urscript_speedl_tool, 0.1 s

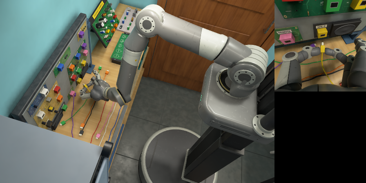R -170 1062 718, -72 51 46, 54 0 84, 9, tips 0 -11 158, 30 107 170, 0 21 160, -30 107 170. Base. Camera 1946, 10 83 56, 99 -11 0

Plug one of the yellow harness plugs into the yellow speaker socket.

speedl(in_tool([0.036, -0.020, 0.052, 0.00, 0.00, 0.00]), a=5)
rq_move(247)
set_thumb([0.000, 0.000, 0.000])
set_index([0.000, 0.000, 0.000])
set_middle([0.000, 0.000, 0.000])
set_ring([0.000, 0.000, 0.000])
set_base([0.000, 0.000, 0.00])
